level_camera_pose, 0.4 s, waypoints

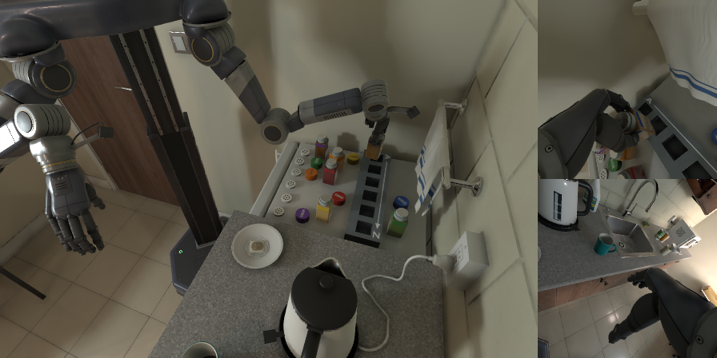R -413 489 371, 0 100 0, 32 0 -95, 96, tips 15 -12 123, 21 106 124, 4 106 125, -13 107 122, -28 104 102. L 322 598 766, 0 100 0, -52 0 -86, 39, tips 15 -19 125, 24 -73 125, 6 -73 125, -10 -42 56, -22 -41 51. Base. Camera 791, -5 71 71, 100 7 0
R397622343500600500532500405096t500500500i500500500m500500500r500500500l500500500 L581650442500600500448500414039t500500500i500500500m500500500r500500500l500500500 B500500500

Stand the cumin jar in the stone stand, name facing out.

L586663444500600500464500407024t502477495i499511497m500511497r500499500
